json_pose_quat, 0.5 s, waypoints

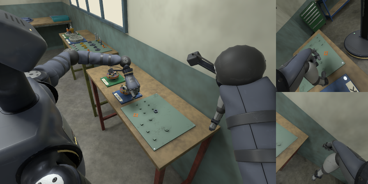R 506 -275 356, 0 0 -100, 100 0 0, 96, tips 15 -12 123, 21 106 124, 4 106 125, -13 107 122, -28 104 102. L 512 265 73, 0 1 -100, 12 99 1, 27, tips 16 -18 107, 16 -76 108, 6 -44 74, -10 -40 66, -21 -40 59. Base. Camera 131 -389 672, 45 67 -60, 83 -56 0
{"right": {"position": [0.506, -0.275, 0.356], "rotation": [0.001, -0.706, -0.708, 0.002], "gripper": 0.096, "thumb": [0.015, -0.012, 0.123], "index": [0.021, 0.106, 0.124], "middle": [0.004, 0.106, 0.125], "ring": [-0.013, 0.107, 0.122], "little": [-0.028, 0.104, 0.102]}, "left": {"position": [0.512, 0.265, 0.073], "rotation": [0.001, -0.061, -0.998, -0.003], "gripper": 0.027, "thumb": [0.016, -0.018, 0.107], "index": [0.016, -0.076, 0.108], "middle": [0.006, -0.044, 0.074], "ring": [-0.010, -0.040, 0.066], "little": [-0.021, -0.040, 0.059]}, "base": [0.000, 0.000, 0.000]}

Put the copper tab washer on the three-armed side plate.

{"right": {"position": [0.505, -0.275, 0.356]}, "left": {"position": [0.496, 0.181, 0.024], "rotation": [0.000, 0.018, -1.000, -0.002], "thumb": [0.016, -0.017, 0.107], "middle": [0.006, -0.044, 0.075], "little": [-0.021, -0.039, 0.059]}}
